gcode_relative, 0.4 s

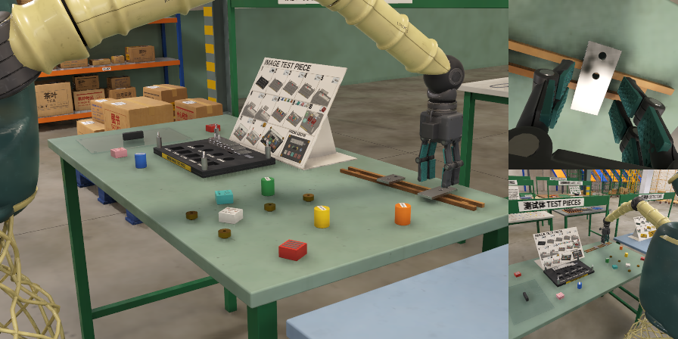R 915 -550 53, 0 0 -100, -5 -100 0, 53. Base. Camera -268 -1333 466, 61 75 -27, 77 -64 -3

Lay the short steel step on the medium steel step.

G91 G1 X-0.1 Y-0.1 Z-22.2
